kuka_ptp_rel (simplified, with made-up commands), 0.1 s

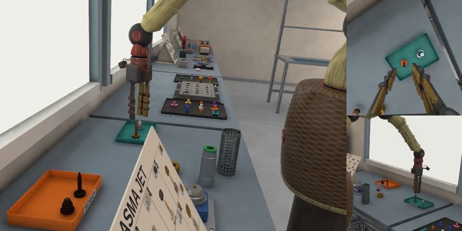R joints 0 43 29 65 0 42 -162, 723 1 104, 0 0 -100, -31 -95 0, 47. Torso joints 347. Camera 349 1022 460, 21 -92 -31, -96 -25 8

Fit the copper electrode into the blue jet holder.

PTP_REL {A1 -0.02, A2 0.92, A3 -0.07, A4 -0.61, A5 0.00, A6 -0.23, A7 0.02}
GRIP(41.3)
